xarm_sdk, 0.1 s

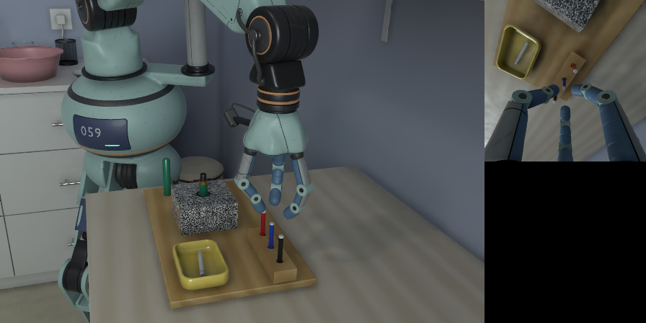R 468 489 109, 0 0 -100, -48 88 0, 31, tips 0 -19 147, 17 10 147, -27 16 147. Base. Camera 1126 563 446, -91 -17 -38, -19 98 2
arm.set_servo_cartesian([467.5, 489.0, 109.3, 179.9, -0.1, -151.1])
arm.set_gripper_position(184)
arm.move_thumb(0.0, -19.5, 146.7)
arm.move_index(17.0, 9.7, 146.9)
arm.move_middle(-27.0, 15.6, 146.8)
base.move(0.0, 0.0, 0.0)

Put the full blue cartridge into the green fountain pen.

arm.set_gripper_position(144)
arm.move_thumb(0.0, -17.9, 146.2)
arm.move_index(15.6, 8.8, 145.9)
arm.move_middle(-20.5, 12.1, 146.3)
